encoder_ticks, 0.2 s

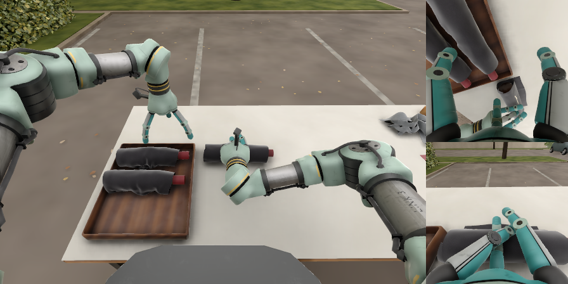R joints 71 22 -110 107 21 -108 -96, 619 -68 906, 98 -1 -21, -11 -86 -49, 28, tips 0 34 129, 13 13 155, -13 6 155. L joints 99 21 -109 66 -104 94 22, 614 153 947, 0 0 -100, 99 14 0, 142, tips 0 82 147, 71 -41 146, -72 -41 146. Torso joints 360. Base. Head 0 45. Camera 107 0 1397, 71 0 -71, 0 -100 0
2861,2294,795,3260,2285,820,961,28,0,34,129,13,13,155,-13,6,155,3178,2282,805,2802,868,3123,2302,142,0,82,147,71,-41,146,-72,-41,146,360,0,0,2048,2049,2559

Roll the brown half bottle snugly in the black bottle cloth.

2874,2285,783,3220,2277,870,954,39,0,34,130,13,13,155,-28,14,156,3177,2280,804,2795,869,3124,2297,142,0,82,147,71,-41,146,-72,-42,146,359,0,0,2048,2050,2559
